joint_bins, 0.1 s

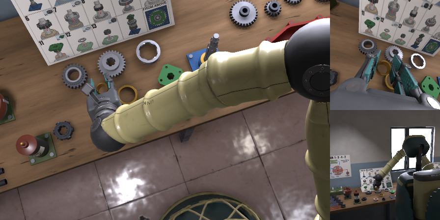R joints 133 -1 52 115 -110 -57 -58, 684 173 857, 71 1 -71, 1 -100 0, 34. Torso joints 454. Base. Camera 377 84 1822, 19 -6 -98, -32 -95 0

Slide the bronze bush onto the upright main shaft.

133 137 126 134 128 130 124 0 128 128 128 128
